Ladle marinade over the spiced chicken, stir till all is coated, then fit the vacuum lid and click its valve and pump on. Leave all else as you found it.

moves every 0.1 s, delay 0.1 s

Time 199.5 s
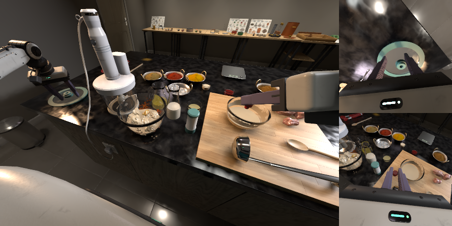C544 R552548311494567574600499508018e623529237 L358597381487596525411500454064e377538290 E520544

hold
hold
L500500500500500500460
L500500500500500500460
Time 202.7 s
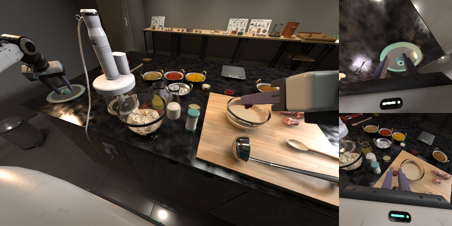C544 R552548311494567574600499508018e623529237 L350589388479591536413499450068e378537290 E520544

L481502516508497504500
L483504515507497504500
L486507512505498503500
L490510509503499502500
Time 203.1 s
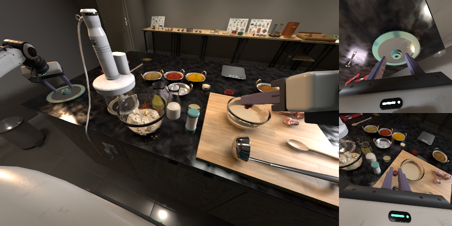C544 R552548311494567574600499508018e623529237 L342591395472585544416500446068e379539292 E520544

L494512506
L497513504
L498510503
L499507502
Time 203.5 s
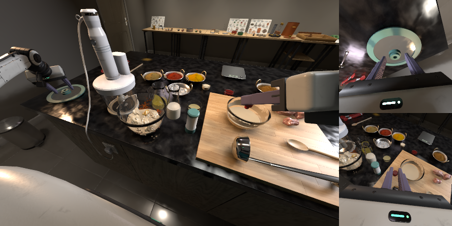C544 R552548311494567574600499508018e623529237 L340596397471584545416500446068e381540295 E520544

L500504501
hold
hold
L499500500500500500460
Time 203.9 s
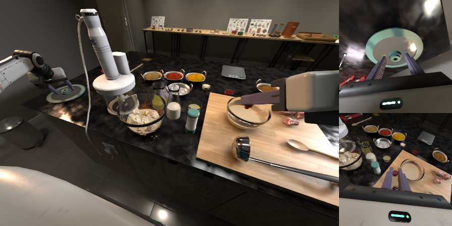C544 R552548311494567574600499508018e623529237 L340597398471584545416500446068e381541295 E520544

L499500500500500500460
L500500500500500500460
L500500500500500500460
L500500499500500500490
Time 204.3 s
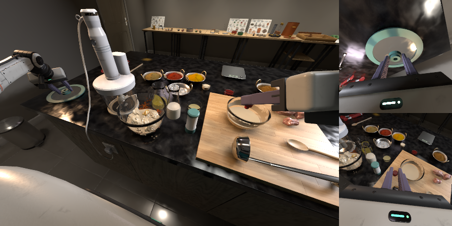C544 R552548311494567574600499508018e623529237 L340597398471584545416500446045e381541295 E520544

L500500500500500500490
L500500500500500500490
hold
hold
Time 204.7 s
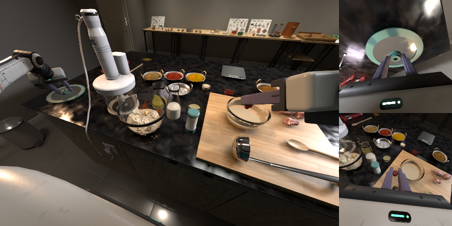C544 R552548311494567574600499508018e623529237 L340597398471584546416500446045e381541295 E520544

hold
hold
hold
hold
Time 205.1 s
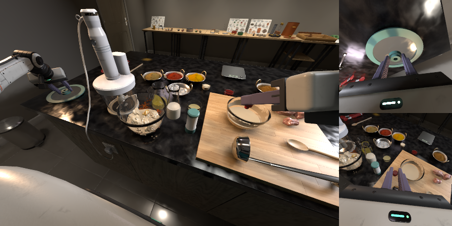C544 R552548311494567574600499508018e623529237 L340597398471584546416500446045e381541295 E520544

hold
L501496498
L502491495
L504482490500502500500
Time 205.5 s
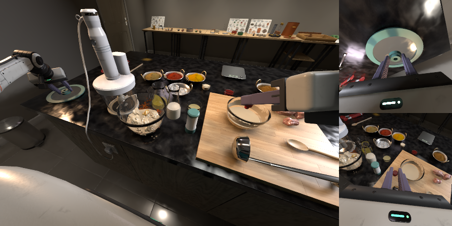C545 R552548311494567574600499508018e623529237 L340596397471584545416500446045e380540293 E520544

L508475485500503500500
L511473479500505500500
L514474474500507500500
L517478467500510499500
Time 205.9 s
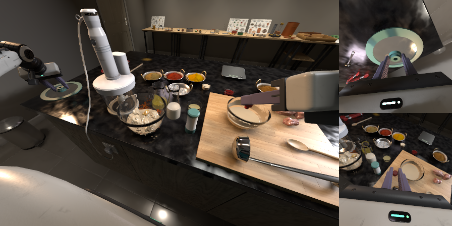C545 R552548311494567574600499508018e623529237 L345585388473584548412499452045e372538282 E520544

L521483461500513499500
Re500499500 L524486457500515499500e482503452
L526488455499516499500
L527489454499516499500
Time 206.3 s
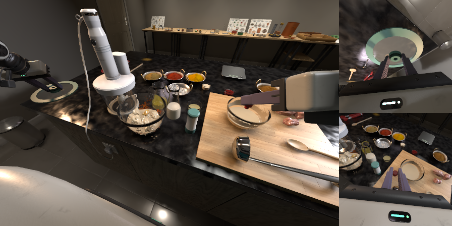C544 R552548311494567574600499508018e623529237 L353579372483584552405500469045e364539261 E520544

L526489454499516500500
L526488454500516499500
L526489455500516499500
L526489455499516499500
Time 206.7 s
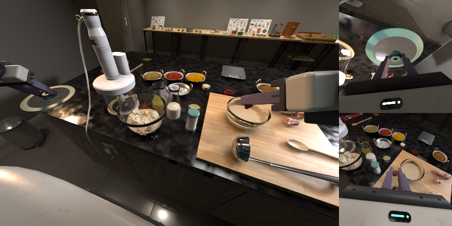C544 R552548311494567574600499508018e623529237 L365574350497584555400500494045e363541242 E520544

L528489457499516500500e504511467
L530490460499517500500e504512472
L531491464500517499500e505509476
L532492467499517499500e505509482
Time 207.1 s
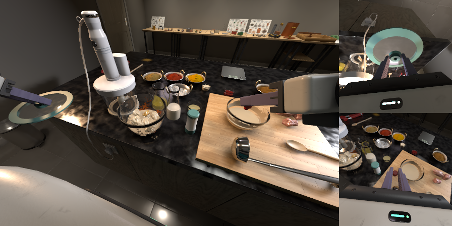C544 R552548311494567574600499508018e623529237 L378569332510584554402500518045e365545228 E520544

L535491471500518499500e504507486
L537494473499518500500e503507492
L538494476499518500500
L540494480500519499500
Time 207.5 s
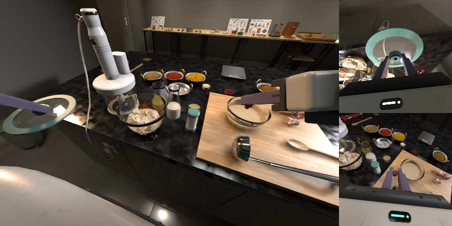C544 R552548311494567574600499508018e623529237 L391567321521584550408499540045e366549224 E520544

L541496482500519499500
L542495484500518499500
L542496486500517499500e497503511
L542497489500516500500e496500518
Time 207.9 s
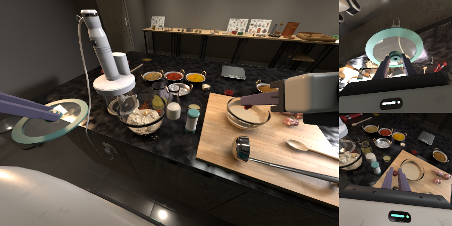C544 R552549311494567574600499508018e623529237 L411565313536584541424500565045e366549226 E520544

L542497491500514500500e496497521
L543497494500512499500
L544497497500510499500
L545498500500508499500
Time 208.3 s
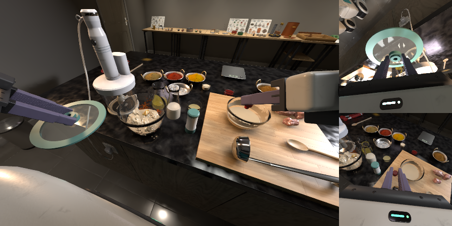C544 R552549311494567574600499508018e623529237 L430564310542584534438500578045e364547236 E520544

L545499503500506499500
L545499506500504499500
L545499509500503500500
L542499513
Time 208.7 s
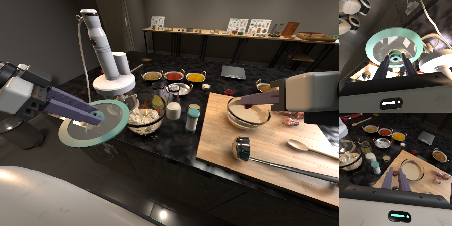C544 R552549311494567574600499508018e623529237 L448564312544584531443500582045e363540255 E520544

L538500516
L532500520501498499500
L527501523501497499500
L522502527500496499500
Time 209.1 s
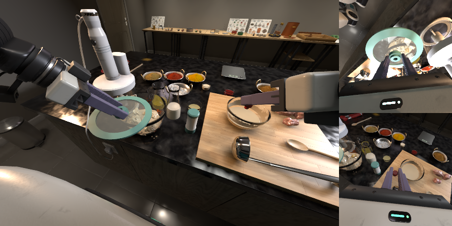C544 R552549311494567574600499508018e623529237 L465565321544584531442500581045e369535276 E520544

L518502529500494499500
L514502527501494500500
L511501523501495500500
L507500516
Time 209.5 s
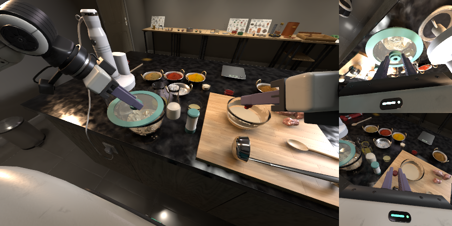C545 R552549311494567574600499508018e623529237 L471566331542584534437500577045e376535288 E520544

L504500510500498500500
hold
hold
hold
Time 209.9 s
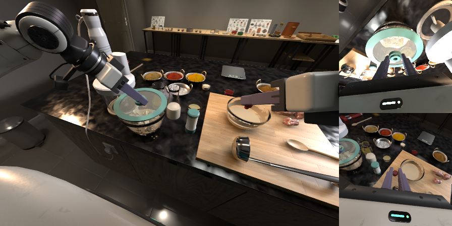C544 R552549311494567574600499508018e623529237 L473566335541584535434500576045e378535290 E520544

L500501502
L500504503
L500506503
L499506502
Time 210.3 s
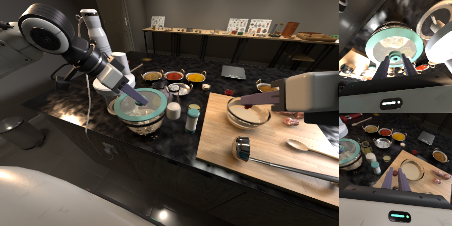C544 R552549311494567574600499508018e623529237 L473567336541584535435500576045e378535290 E520544

L499506501
L500505500
L500505500
L500505500
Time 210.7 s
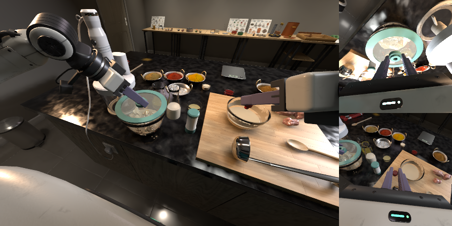C544 R552549311494567574600499508018e623529237 L473570336541584535435500576045e377536289 E520544

L500505500
L499506500
L499505501
hold
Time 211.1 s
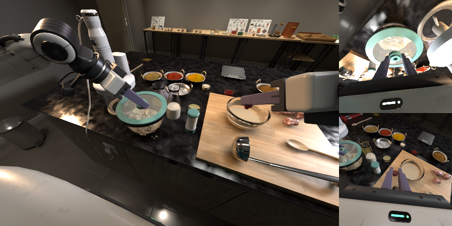C544 R552549311494567574600499508018e623529237 L473571336541584536435500576045e377536289 E520544

hold
L499506501
R499500501 L499509501
R496500502500499500500
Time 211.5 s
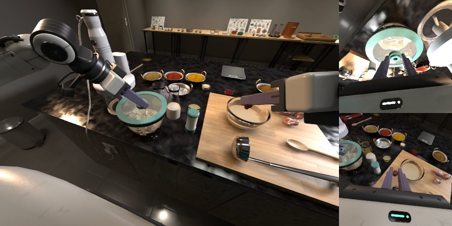C544 R552549311494566574600499508018e623529237 L473571336542583536435500576045e376536289 E520544

R491500504500498500500 L499509501499499501530
R483500507500496500500 L499505500
R476500510500494500500 L499502500
R469499512499493500500 L499501500
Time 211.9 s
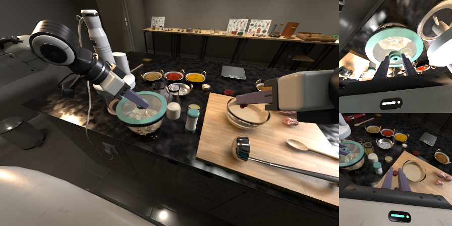C544 R547548312491566574599499513018e620528242 L473571336542583536435500576047e376536289 E520544

R465498512500492500500 L500499500
R464498512500491500500 L500499500500500500500
R464499511500491501500 L500499499
R464499511500492501500 L498495498
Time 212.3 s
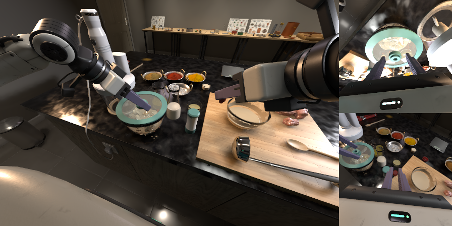C544 R532548318482567572597499525018e612527253 L473571336541584536434500576075e377536289 E520544

R464498512501491500500 L495489496
R463498512500491500500 L491484493
R463499512500491501500 L487481489
R464499512500492501500 L482483486
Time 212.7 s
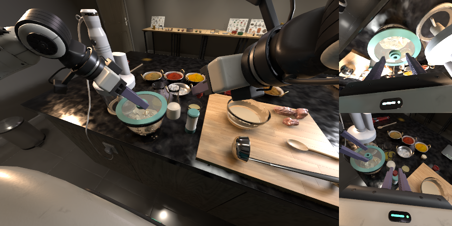C544 R516547323473568568593500537018e602527262 L470566333541584536434500575075e375535286 E520544

R465499511500492500500 L477488483
R466500511501492500500e478497514 L472492480
R466502510501492501500e480499512 L469495477
R468504509500493501500 L470497478e484508460
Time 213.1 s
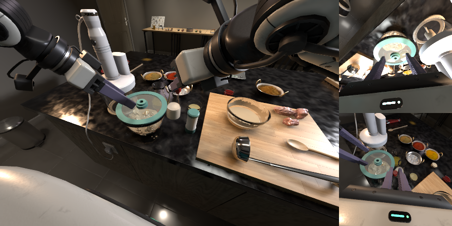C544 R501547328465568565588500548018e593526269 L459560325541584536434500575075e368536272 E520544

R469505509500494500500 L473498480e488510464
R471508509501494500500 L480498486e492508474
R472509509501494501500 L487499491e498506483
R474512508500496501500 L494500496
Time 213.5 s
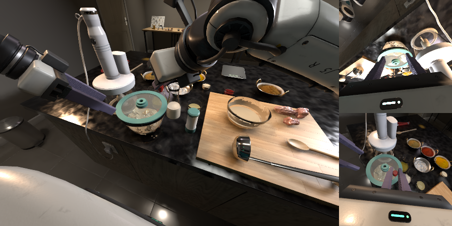C544 R486550333458567561582500557018e584527274 L448559317541584536434500576075e364539259 E520544

R475514507500496500500
R477515506500496500500
R479514505500497500500
R482512504500498500500
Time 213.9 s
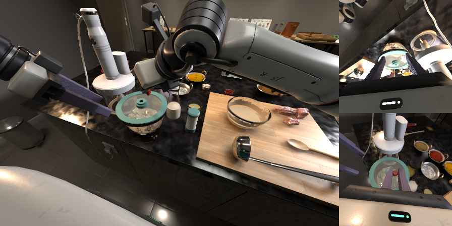C544 R477556335455568558579500561018e576530277 L448559317541584536434500576075e364539259 E520544

R485509504501498501500
R490506503501498501500
R494504501
hold
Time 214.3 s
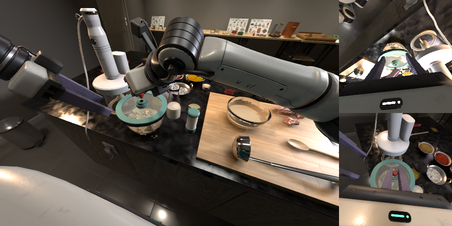C544 R471559337453567557577500563018e573532278 L448559317541584536434500575075e364539259 E520544

R499501500
hold
hold
R501502500
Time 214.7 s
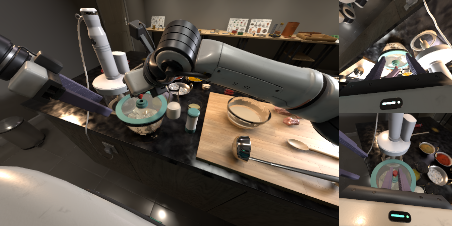C544 R470560337453567557577500563018e572532278 L448559317541584536434500575075e364539259 E520544

R501504500
R501505500499500499500
R500505500
R500506500500500500500
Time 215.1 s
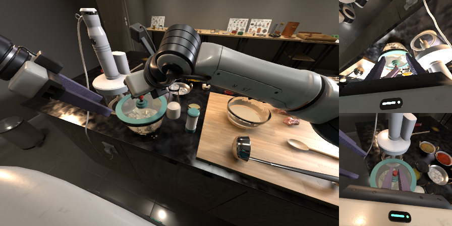C544 R471561337453568557577500563018e572533278 L448559317541584536434500575075e364539259 E520544

R500506500
R500505500
R500506500
R500506500
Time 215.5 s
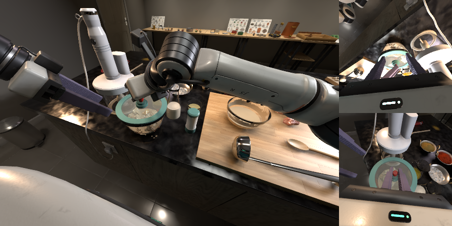C544 R471564337453568557577500563018e573535278 L448559317541584536434500575075e364539259 E520544

R500506500
R500506500
R500507500 L500500500
R500508500
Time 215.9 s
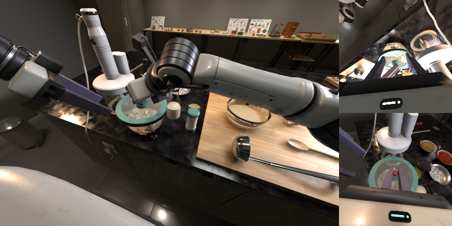C544 R470565337453567558577500563018e573536278 L448559317541584536434500575075e364539259 E520544

hold
hold
R500510500
R500512500
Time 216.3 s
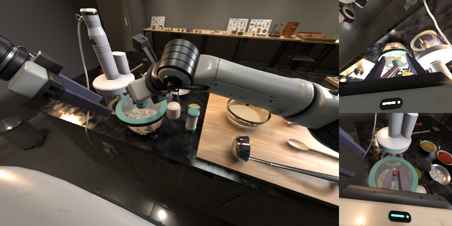C544 R470565337452566558577500563018e573536278 L448559317541584536434500575075e364539259 E520544

R500514500
R500516500
hold
hold
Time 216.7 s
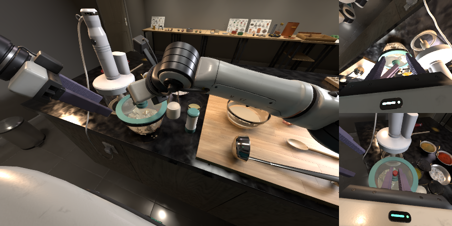C544 R470565337452565559577500563018e574536279 L448559317541584536434500575075e364539259 E520544

R500509500497500498540
R500504500497500498540
R500502500498500498540
R500500500499500499540
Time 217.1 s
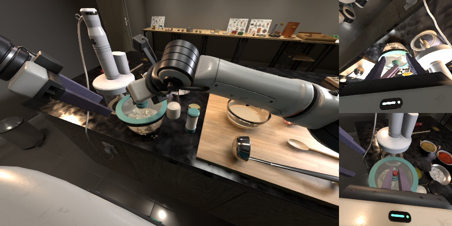C544 R470565337453567557577500563018e573535278 L448559317541584536434500575075e364539259 E520544

R501497500499500499540
R501493499499500500534
R502489498
R504485497
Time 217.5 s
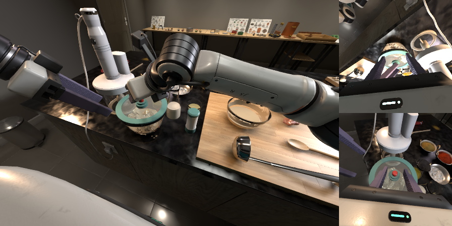C544 R471563336453568557577500563058e573534278 L448559317541584536434500575075e364539259 E520544

R509483495500502500500
R516485493499505499500
R528492489498510499500
R538499486497514499500
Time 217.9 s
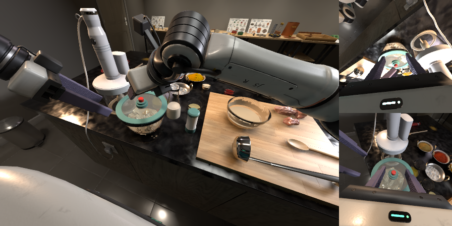C544 R476557334457568558581501559072e577530277 L448559317541584536434500575075e364539259 E520544

R544504484497517499500
R545507483496517498500
R545510484496517498500
R544512485497517498500
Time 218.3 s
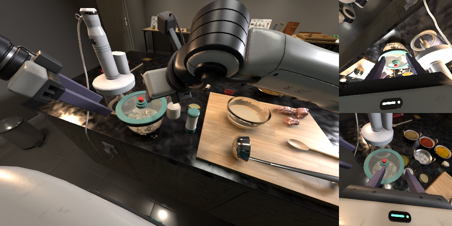C544 R495558326473572564593502538072e587528272 L448559317541584536434500576075e364539259 E520544

R542516485497516498500e517498491
R540519486496516498500e515500492
R537521487496515499500e514503492
R533521489497513499500
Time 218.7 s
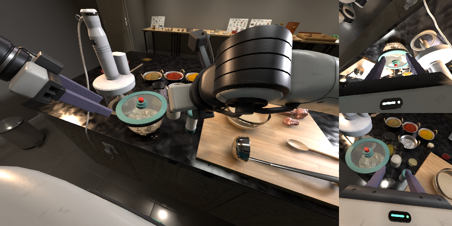C544 R515567319491575565599501512072e595529268 L448559317541584536434500575075e364539259 E520544

R524516492498509499500
R515510495498506499500
R507505498
hold
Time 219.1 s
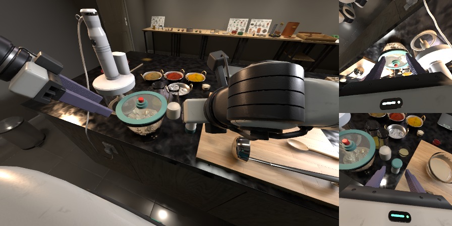C544 R522572317498577564600501502072e598531267 L448559317541584536434500575075e364539259 E520544

hold
hold
hold
hold
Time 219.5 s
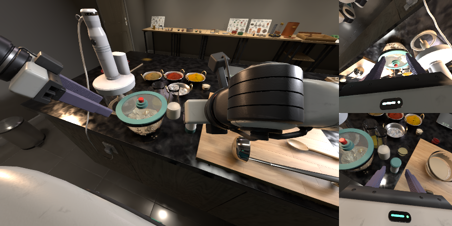C544 R522572317498577564600500502072e598531267 L448559317541584536434500575075e364539259 E520544

hold
hold
R499505504
R499511509
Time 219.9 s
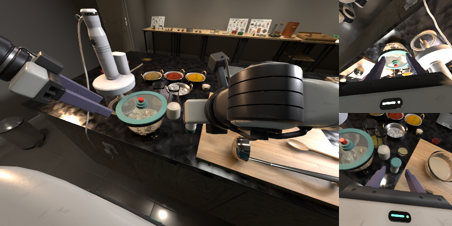C544 R522573318498577564600500502072e597531267 L448559317541584536434500575075e364539259 E520544

R499519515
R499524519
R499526521501500499500
R499524520
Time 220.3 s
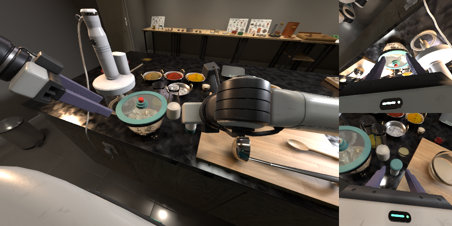C544 R522581324499577564600500502072e596537268 L448559317541584536434500575075e364539259 E520544

R499521517
R499518514
R500512511
R500508507
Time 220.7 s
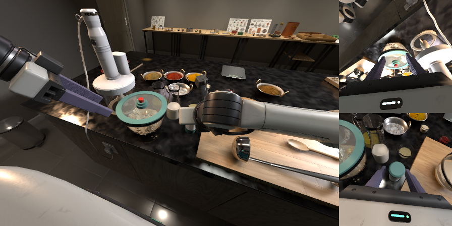C544 R521590332499577564600499502072e595541269 L448559317541584536434500575075e364539259 E520544

hold
hold
R500500500500500501460
R500500500500500500460
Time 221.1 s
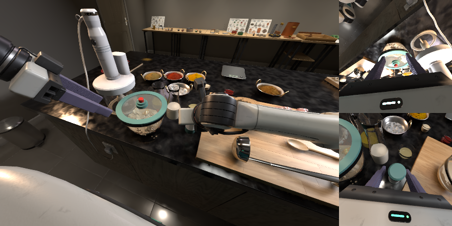C544 R522591333499577564600499502072e595542269 L448559317541584536434500575075e364539259 E520544

R500500500500500500460
hold
R500500500500500500460
R500500500500500500490
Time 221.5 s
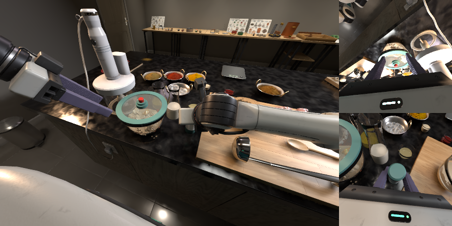C544 R522591333499577564600500502043e595542269 L448559317541584536434500575075e364539259 E520544

R500500500500500500490
R500500500500500500490
hold
hold
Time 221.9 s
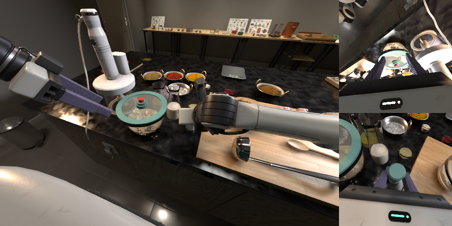C544 R522591333499577564600500502043e595542269 L448559317541584536434500575075e364539259 E520544

hold
hold
R499494499
R498487499500499500500
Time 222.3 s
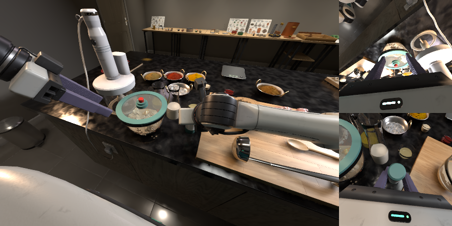C544 R522591333499577564600500502043e595542269 L448559317541584536434500575075e364539259 E520544

R495474499500497500500
R494464499500496500500
R493456499500495500500e498473500
R492453500500494500500
